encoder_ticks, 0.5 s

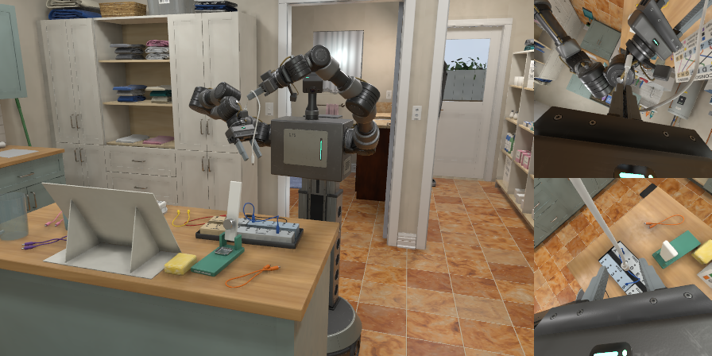R joints 122 25 -98 91 -53 26 105, 591 -35 316, 23 58 -78, 93 -37 0, 54. L joints 122 12 -72 60 -62 46 -82, 551 -57 530, -3 -88 -47, 97 9 -23, 3. Torso joints 723. Base. Camera 1962 682 631, -87 -42 -25, -43 90 0
3432,2328,936,3082,1447,2339,3239,54,3439,2189,1230,2729,1342,2570,1115,3,723,0,0,2048

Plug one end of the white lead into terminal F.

3426,2321,937,3078,1451,2330,3240,54,3439,2189,1229,2729,1342,2570,1115,4,723,0,0,2048
